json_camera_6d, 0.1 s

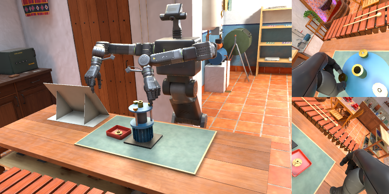R -292 -48 1415, 8 94 33, -33 34 -88, 40, tips 15 9 125, 15 84 126, 6 43 74, -10 40 66, -22 39 59. L 23 30 1262, 7 94 33, -25 -31 92, 8, tips 12 -31 124, 16 -64 124, 7 -44 67, -10 -41 59, -21 -40 54. Base. Camera 1519, -7 -94 -33
{"right": {"position": [-0.292, -0.048, 1.415], "rotation": [0.941, 0.042, -0.335, -0.329, 0.338, -0.882], "gripper": 0.040, "thumb": [0.015, 0.009, 0.125], "index": [0.015, 0.084, 0.126], "middle": [0.006, 0.043, 0.074], "ring": [-0.010, 0.040, 0.066], "little": [-0.022, 0.039, 0.059]}, "left": {"position": [0.023, 0.030, 1.262], "rotation": [-0.966, 0.146, -0.213, -0.249, -0.305, 0.919], "gripper": 0.008, "thumb": [0.012, -0.031, 0.124], "index": [0.016, -0.064, 0.124], "middle": [0.007, -0.044, 0.067], "ring": [-0.010, -0.041, 0.059], "little": [-0.021, -0.040, 0.054]}, "base": [0.000, 0.000, 0.000]}

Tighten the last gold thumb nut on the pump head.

{"right": {"position": [-0.293, -0.048, 1.415], "rotation": [0.941, 0.042, -0.336, -0.330, 0.337, -0.882], "gripper": 0.039, "thumb": [0.015, 0.009, 0.124], "index": [0.015, 0.085, 0.126], "middle": [0.006, 0.043, 0.074], "ring": [-0.010, 0.040, 0.065], "little": [-0.021, 0.040, 0.059]}, "left": {"position": [0.023, 0.030, 1.262], "rotation": [-0.983, 0.123, -0.140, -0.172, -0.316, 0.933], "gripper": 0.000, "thumb": [0.017, -0.039, 0.122], "index": [0.016, -0.059, 0.123], "middle": [0.007, -0.044, 0.064], "ring": [-0.010, -0.042, 0.056], "little": [-0.021, -0.041, 0.053]}, "base": [0.000, 0.000, 0.000]}
